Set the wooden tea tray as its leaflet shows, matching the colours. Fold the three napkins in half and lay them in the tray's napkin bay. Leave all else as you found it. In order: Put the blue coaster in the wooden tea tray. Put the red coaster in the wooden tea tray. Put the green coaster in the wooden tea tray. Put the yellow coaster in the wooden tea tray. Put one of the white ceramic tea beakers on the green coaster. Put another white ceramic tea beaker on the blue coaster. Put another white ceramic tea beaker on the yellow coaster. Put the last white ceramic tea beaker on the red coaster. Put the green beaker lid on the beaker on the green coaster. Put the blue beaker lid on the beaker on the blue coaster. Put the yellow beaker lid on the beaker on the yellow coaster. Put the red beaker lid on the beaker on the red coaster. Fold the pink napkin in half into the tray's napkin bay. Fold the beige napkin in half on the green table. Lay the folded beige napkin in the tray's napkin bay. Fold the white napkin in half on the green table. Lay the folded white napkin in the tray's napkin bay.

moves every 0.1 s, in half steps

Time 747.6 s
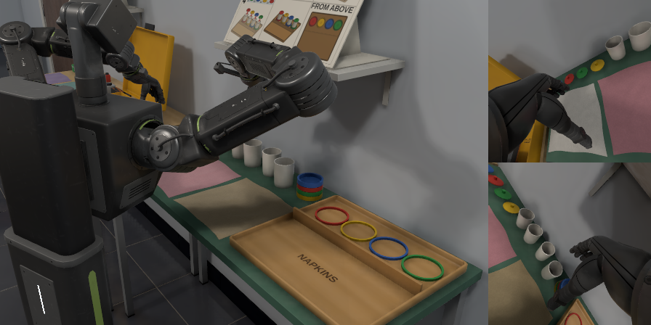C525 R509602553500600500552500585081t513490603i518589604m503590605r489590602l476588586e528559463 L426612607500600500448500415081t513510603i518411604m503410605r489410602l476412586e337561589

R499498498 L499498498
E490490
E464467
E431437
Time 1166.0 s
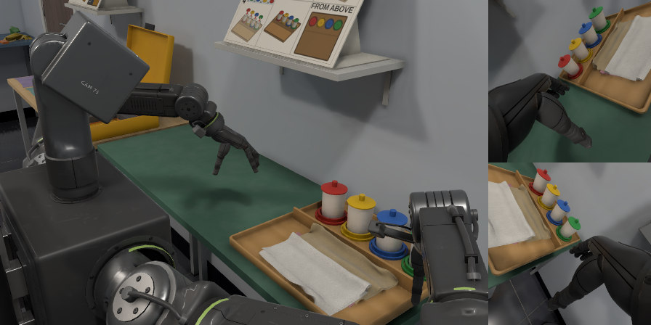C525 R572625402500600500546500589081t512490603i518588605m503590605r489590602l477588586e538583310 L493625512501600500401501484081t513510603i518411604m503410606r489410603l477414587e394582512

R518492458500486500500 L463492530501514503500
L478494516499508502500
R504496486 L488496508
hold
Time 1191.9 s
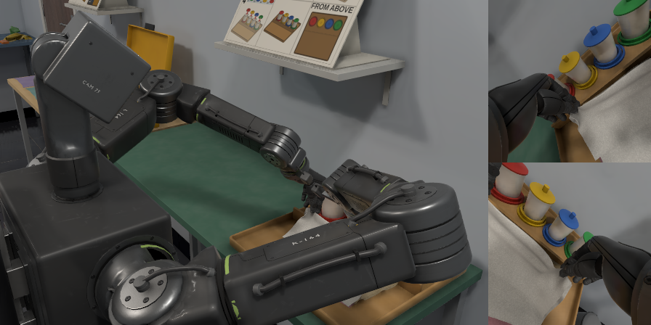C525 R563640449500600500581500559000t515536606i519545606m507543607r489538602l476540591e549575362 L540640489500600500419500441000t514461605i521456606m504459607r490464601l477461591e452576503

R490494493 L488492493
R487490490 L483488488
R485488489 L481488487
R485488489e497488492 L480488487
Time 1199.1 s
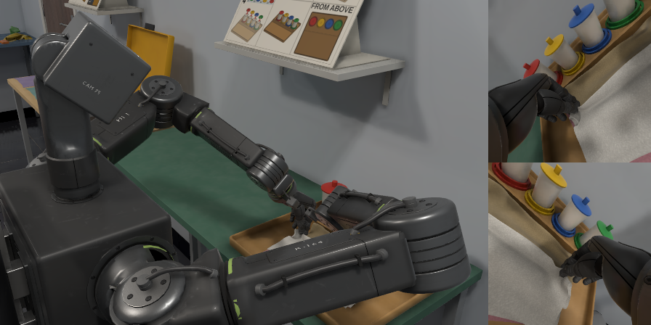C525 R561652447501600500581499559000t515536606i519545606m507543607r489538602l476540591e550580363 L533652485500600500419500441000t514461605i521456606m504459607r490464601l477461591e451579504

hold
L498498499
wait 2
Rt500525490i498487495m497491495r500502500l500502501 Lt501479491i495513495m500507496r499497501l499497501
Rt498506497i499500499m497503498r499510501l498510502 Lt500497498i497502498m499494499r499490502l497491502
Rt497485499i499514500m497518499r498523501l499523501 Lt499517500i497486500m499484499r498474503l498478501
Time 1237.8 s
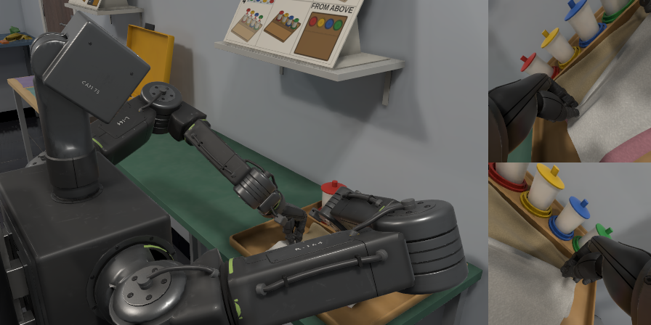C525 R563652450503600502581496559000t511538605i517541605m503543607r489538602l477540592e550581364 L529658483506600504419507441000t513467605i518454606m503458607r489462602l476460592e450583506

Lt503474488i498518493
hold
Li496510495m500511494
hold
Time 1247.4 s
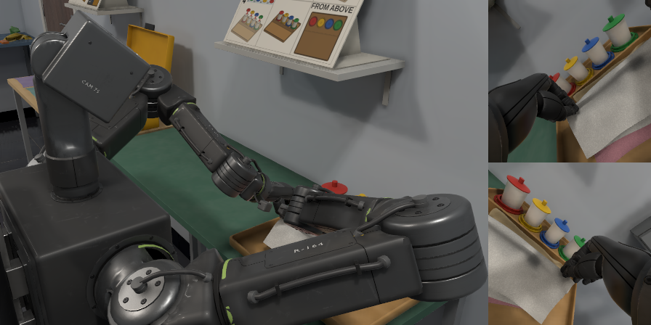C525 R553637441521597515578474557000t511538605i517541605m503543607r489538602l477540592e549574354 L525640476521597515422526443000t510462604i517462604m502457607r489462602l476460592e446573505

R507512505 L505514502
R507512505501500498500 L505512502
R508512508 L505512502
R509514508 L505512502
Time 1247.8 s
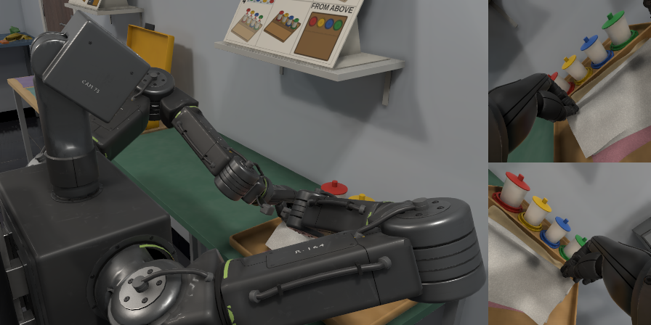C525 R554639442521597515578474557000t511538605i517541605m503543607r489538602l477540592e550575355 L526642477521597515422526443000t510462604i517462604m502457607r489462602l476460592e447575505

R511512509 L507512503
R511512509 L507510505
R511510509 L507510505
R511510509 L508510506
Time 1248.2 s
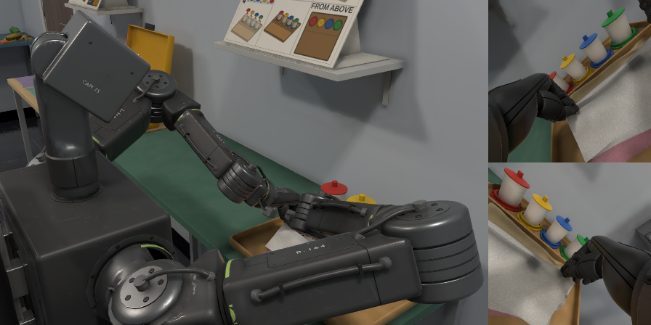C525 R556641444521596515578474557000t511538605i517541605m503543607r489538602l477540592e550577356 L527644478521597515422526443000t510462604i517462604m502457607r489462602l476460592e448576505

R514510508 L508510506e508502497
R514510508 L508510506
R514510508 L508508506
R511512509 L508508506
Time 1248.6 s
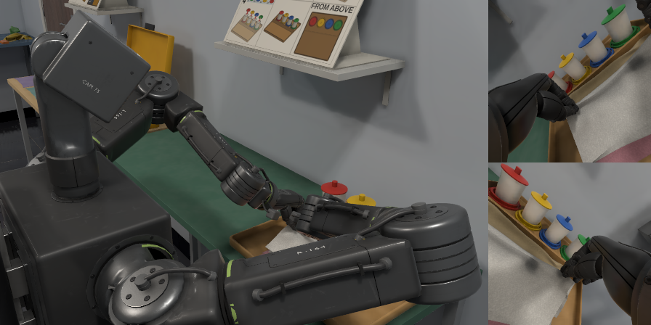C525 R559643445521596515578474557000t511538605i517541605m503543607r489538602l477540592e550578357 L529646479521597515422526443000t510462604i517462604m502457607r489462602l476460592e449577505

R509512508 L508508508
R509512508e500502511 L506508507
R508512506 L507508505
R508512506 L507508505
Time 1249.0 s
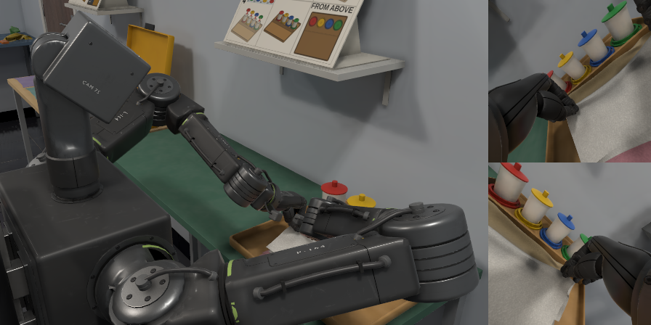C525 R560645447521596515578474557000t511538605i517541605m503543607r489538602l477540592e550579359 L530647480521597515422526443000t510462604i517462604m502457607r489462602l476460592e450578505

R508512506 L507508505
R508512506 L505508504
R507514505 L505510504
R505514504 L505510504
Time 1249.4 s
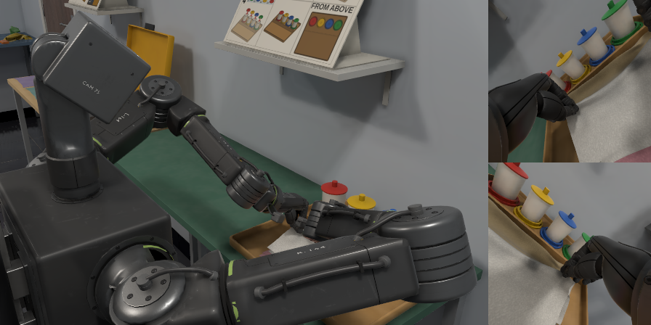C525 R562647448521596515578474557000t511538605i517541605m503543607r489538602l477540592e550580360 L531649481521597515422526443000t510462604i517462604m502457607r489462602l476460592e450579505

R505514504 L505510504
R505512504 L505510504
R503512503 L505510502
R503512503 L505510502
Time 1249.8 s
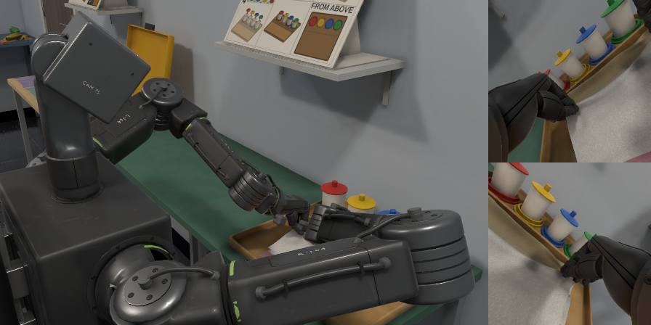C525 R563650449521596515578474557000t511538605i517541605m503543607r489538602l477540592e551582361 L533651482521597515422526443000t510462604i517462604m502457607r489462602l476460592e451581505

R504512502 L504510502
R504512502 L503510503
hold
hold
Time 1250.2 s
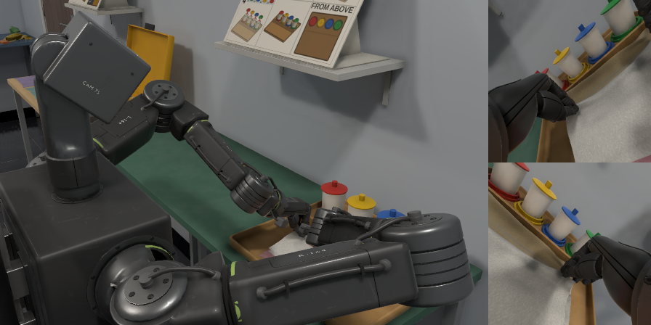C525 R564652449521596515578474557000t511538605i517541605m503543607r489538602l477540592e551584361 L533652482521597515422526443000t510462604i517462604m502457607r489462602l476460592e452582505

L500500500
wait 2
R500500500499500502500
R502500501 L500500500499500502500
R501500503498500504500 L500500500498500504500
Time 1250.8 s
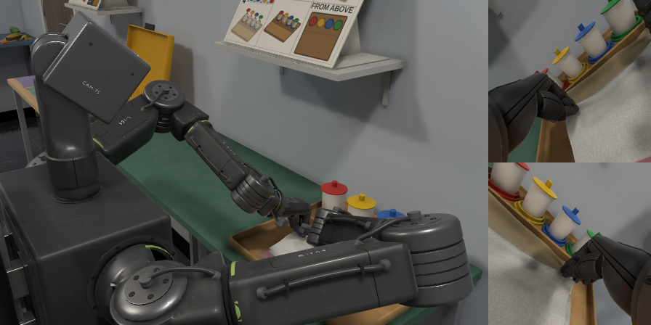C525 R564652449521597515578474557000t511538605i517541605m503543607r489538602l477540592e551584362 L533652482520597515422525443000t510462604i517462604m502457607r489462602l476460592e452582504

R501500503498500504500 L501500503
R503500503498502504500 L501500503498500504500
R504500502497502503500 L501500503498500504500
R502500501497500503500 L501500503498500504500
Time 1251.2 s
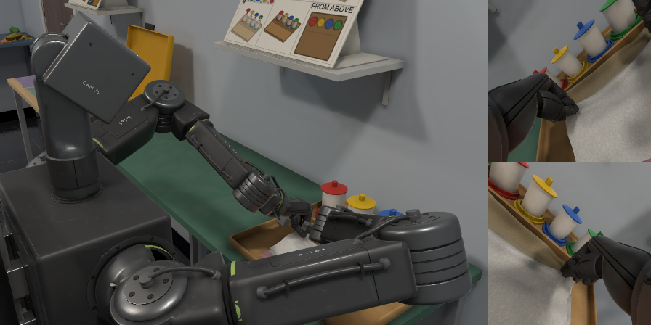C525 R564652450519597514579477557000t511538605i517541605m503543607r489538602l477540592e551584362 L534653483518597514421523443000t510462604i517462604m502457607r489462602l476460592e452582504

R502500501497500503500 L501500503497500503500
R502500501498500504500 L502500501497500503500e503494497
R504500502498500504500 L502500501497500503500
R503500503498500504500 L500500500498502504500
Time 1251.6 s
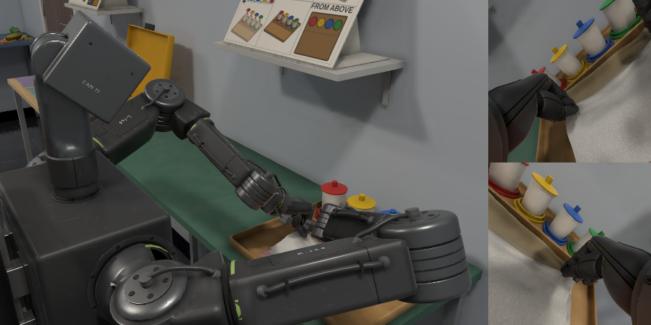C525 R565653450517598512579479557000t511538605i517541605m503543607r489538602l477540592e551583363 L534653483517598512421521443000t510462604i517462604m502457607r489462602l476460592e452581504

R501500503497500503500 L499502502498500504500
R501500503497500503500 L501502503498500504500
R502500501497500503500 L501502503497500503500
R502500501498500504500 L501500503497500503500
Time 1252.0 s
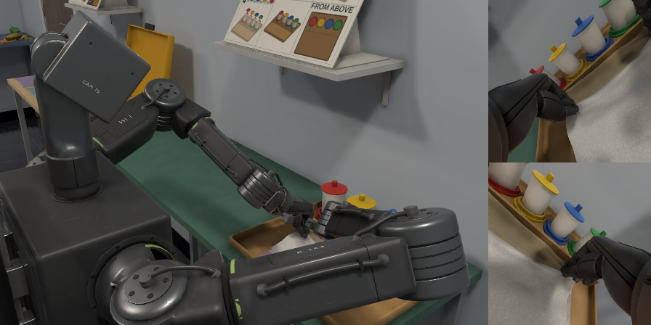C525 R565653451515598510580482557000t511538605i517541605m503543607r489538602l477540592e551583363 L535653484515598511420518442000t510462604i517462604m502457607r489462602l476460592e453581504

R502500501498500504500 L499500502498500504500
R501500503498500504500 L501500503498500504500
R501500503498500505500 L502500501498500504500
R504500502 L502502501497500503500
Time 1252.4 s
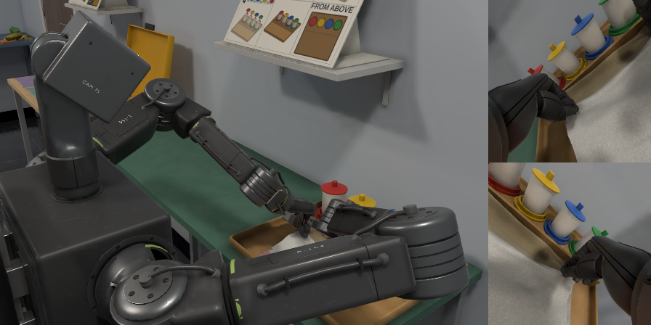C525 R566653451512599509580484558000t511538605i517541605m503543607r489538602l477540592e551583364 L535654484513599510420516442000t510462604i517462604m502457607r489462602l476460592e453581504

R504500502497500503500 L500502500497500503500
L500500500
hold
hold
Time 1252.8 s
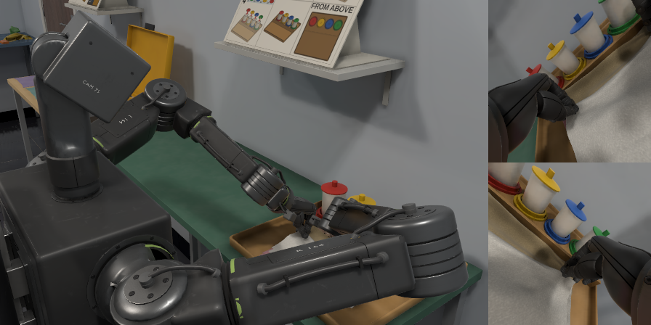C525 R566654451511599508580486558000t511538605i517541605m503543607r489538602l477540592e550583364 L535654484512599508420514442000t510462604i517462604m502457607r489462602l476460592e453581504

hold
Rt504522491i499490495m501493496r500502501l499502500 Lt505483492i500507497m502509495r500498500l500499500
Rt503506497i500501500m500502498r500508501l498508501 Lt504497498i501496501m501498498r499490501l499493501
Rt502489500i501512501m500511500r499516501l498516501 Lt503513501i501484502m501488500r499485501l498484501
Rt502483500i501512500m500514499r500517500l500517500 Lt502519501i500482502m501485498r500480501l500479500
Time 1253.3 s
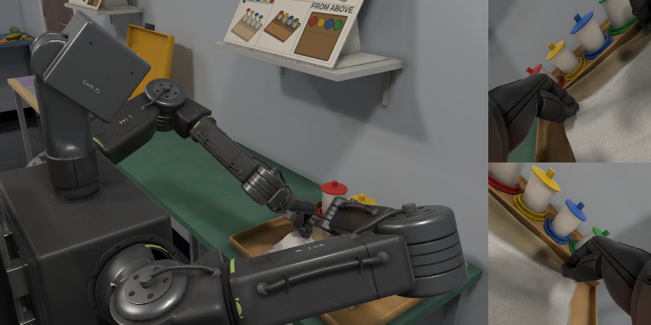C525 R566654451511599508580486558000t512535604i518547606m503549606r489549603l475550593e550583364 L535654484512599508420514442000t512466603i518455606m502450607r488451603l475450593e453581504

Rt502481500i500514500r500511500l501511499 Lt502521502i500484501m502486498r500487500l501486499
Rt500488500m500507500r501508499l501506499 Lt500511500i499490499m501493498r501493499
Rm500503500l501504499 Lt500504500
Rl501503500 Ll501499500
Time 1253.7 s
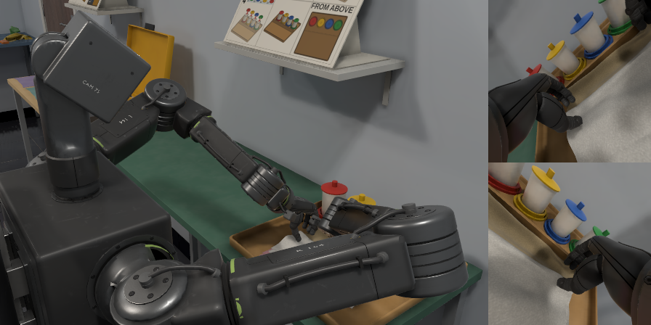C525 R566654451511599508580486558026t513520605i518559606m503558606r490559602l476560592e550583364 L535654484512599508420514442027t513481604i517442605m503441605r489441602l476440592e453581504

Rr500501500 Lm500501500
Lt500499500
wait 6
R498490499499500502500e497488501 L498490499499500502500
R498482499498500504500 L498482499498500504500
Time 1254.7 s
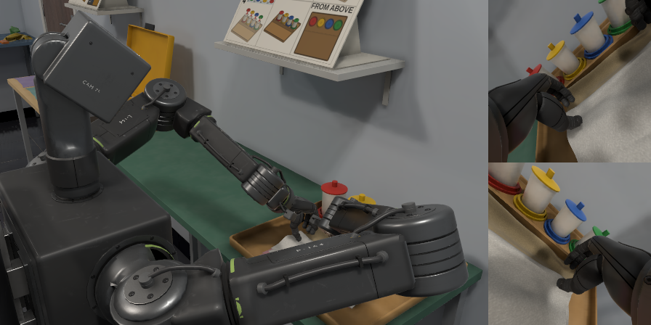C525 R566653451511599508580486558027t512519605i518559606m503559606r490559602l477561592e550582364 L535653484511599508420514442026t513480604i517441605m503441605r489441602l477439592e453581504

R498474499498500505500 L500474500498500505500
R498472499498500505500 L500470500498500505500
R498470499496500505500 L500468500496500505500
R498470499496500505500 L500468500496502505500
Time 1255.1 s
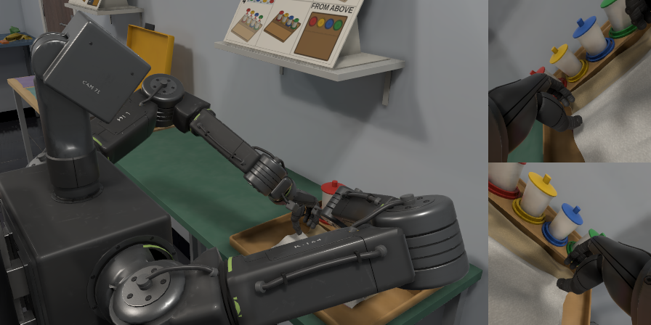C525 R566649451508599506581490558027t512519605i518559606m503559606r490559602l477561592e550579364 L535649484508599506419510442026t513480604i517441605m503441605r489441602l477439592e452578503

R498470499496500505500 L498470499496500505500e498478495
R498472499498500505500 L498472499496500505500
L499480497
hold
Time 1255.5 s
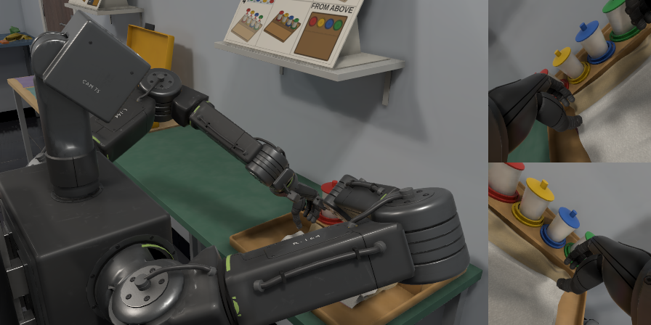C525 R566645451506600505581493558027t512519605i518559606m503559606r490559602l477561592e549577364 L535645484506600504419507442026t513480604i517441605m503441605r489441602l477439592e451575503

hold
hold
hold
R497492492497498501500t500496500i500505500m500505500r500504500l500504500 L490492502499502502500t500506500i500494500m500494500r500494500l500494500
R495486482497494503500t500490500i500510500m500510500r500510500l500510500 L482486505498504504500t500512500i500488500m500488500r500489500l500489500
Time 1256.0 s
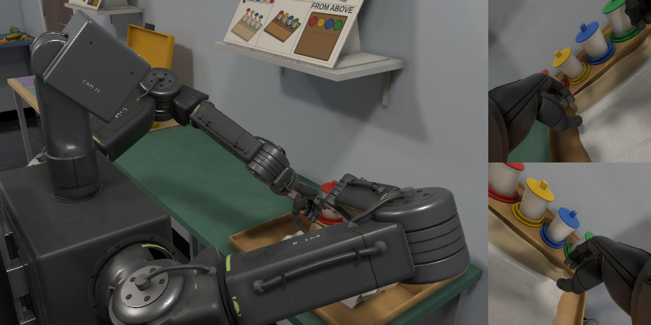C525 R566645451505600504581493558028t512519605i518560606m503559606r490560602l477562592e549577363 L535645484505600504419507442028t513481604i517440605m503440605r489440602l477438592e451575503

R492476473496492505500t500485500i500515500m500515500r500515500l500514500 L472476509498506505500t500517500i500484500m500483500r500484500l500485499
R490470463496490505500t500482500i500517500m500517500r500517500l500514498 L464470513498510505500t500518500i500482500m500482500r500482500l500485497
R492466457493488506500t500482499i500518499m500518499r500518500l500513496 L460468517495510507500t500518499i500483500m500482500r500484500l500487495
R492468453493488506500t500484498i500515498m501516499r500516500l500511495e494478454 L456468520495512507500t500515498m500485500r500487500l500491496
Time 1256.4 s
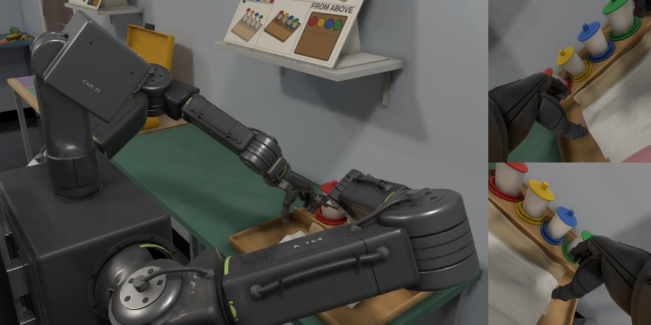C525 R565642447503600503579496562061t512503605i518577606m503576606r490577602l477577591e549574357 L531641486503600503417504445064t513498605i517422605m503422605r489422603l477421590e445572505

R497468448493486506500i500510498r500510500l500509495 L451468527495512507500i500493499m500491500l500494497
R502470442496484505500r500505500 L447470531498516505500t500505499i500496499r500494500l499495497
R507472433497482503500l500502499 L440470537499518502500e421494522
R513472425499480502500 L435472544499520502500e412498522
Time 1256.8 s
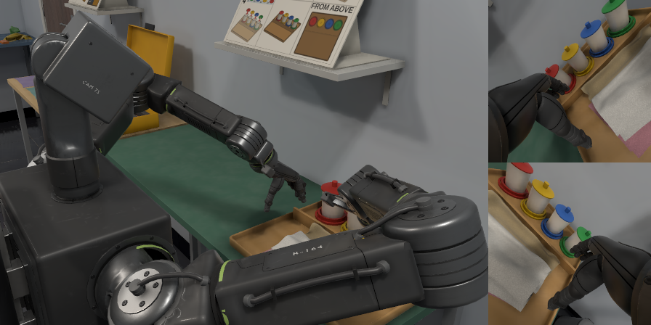C525 R565636437500600500572500569081t512490603i518590604m504589605r490590602l477587586e548572347 L522636491500600500412500452081t512511603i518411604m503410605r489410603l477414587e434571509

R516472420500478500500l500499501 L432472546500522500500e406504520
R516474418500476500500l500501500 L431474548500522500500
R516474418500476500500 L430474550500524500500
R518474418500478500500 L430476550500522500500
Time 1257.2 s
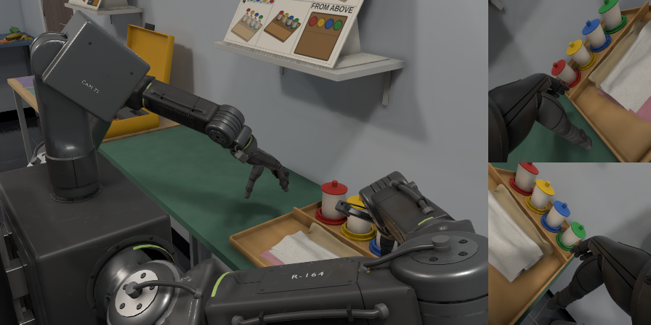C525 R568632424500600500563500578081t512490603i518590604m504589605r490590602l477588586e546574332 L512632499500600500407501464081t512511603i518411604m503410605r489409603l477415587e418573512

R518474418500478500500 L430474550499522502500
R518474418500478500500 L430474550499522502500
R518474418500476500500 L432474551500524500500
R518474418498476499500 L432474551500524500500
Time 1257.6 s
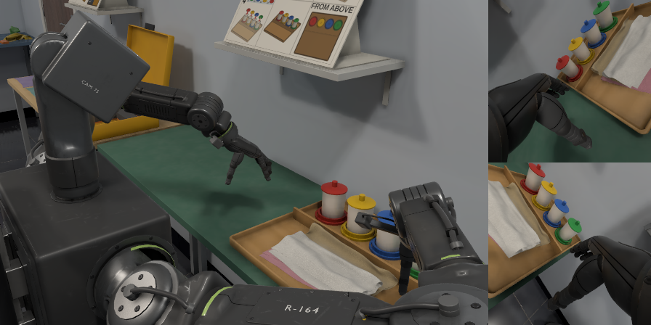C525 R571628413500600500554500584081t512490603i518590604m504589605r490590602l477587586e541579318 L502628506500600500403500474081t513511603i518411604m503410605r489409603l477415587e403578513

R516476424497478501500 L435476548500522500500
R515478430497482501500 L439478543502520501500
R512482444499484502500 L452482536502516501500
R508486458500488500500 L463486525500512500500
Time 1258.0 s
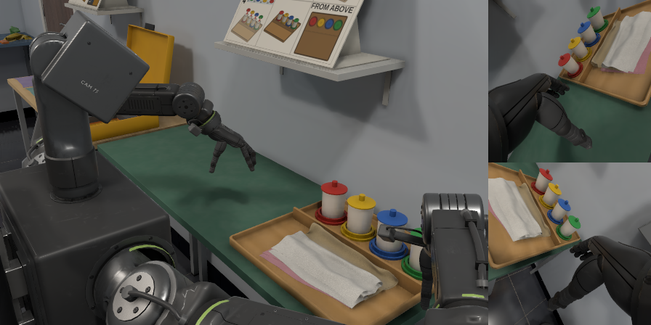C525 R574624400500600500543500590081t512490603i518590604m504589605r490590602l477587586e537584309 L491624514500600500401501487081t513511603i518411604m503410605r489409603l477414587e393583512

R505492474 L478492515
R502496486 L488496508
Ll500498499
hold
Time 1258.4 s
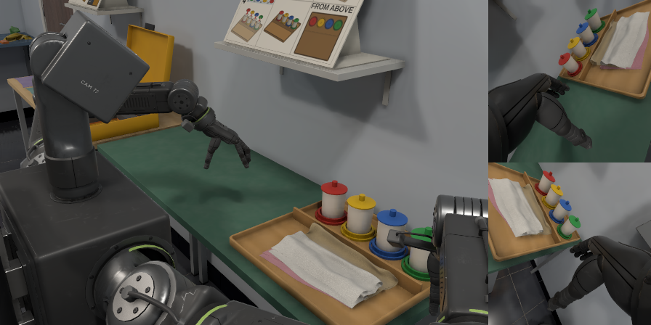C525 R575624397500600500540500591081t512490603i518590604m504589605r490590602l477587586e536585307 L488624516501600500401501490081t512511603i518411604m503410605r489409603l476414587e390584511

hold
hold
hold
L499498497
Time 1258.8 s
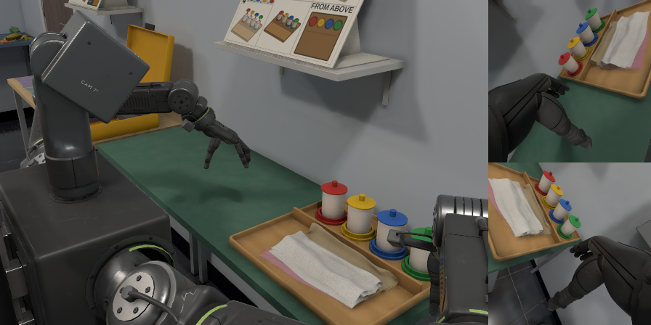C525 R575624397500600500540500591081t512490603i518590604m504589605r490590602l477587586e536585307 L488624516500600500401500490081t512511603i518411604m503410605r489409603l476412586e390584511

hold
hold
hold
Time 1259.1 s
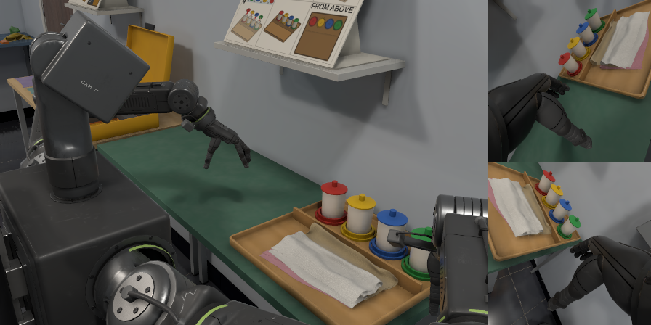C525 R575624397500600500540500591081t512490603i518590604m504589605r490590602l477587586e536585307 L488624516500600500401500490081t512511603i518411604m503410605r489409603l476412586e390584511

hold
hold
hold
hold
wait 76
done
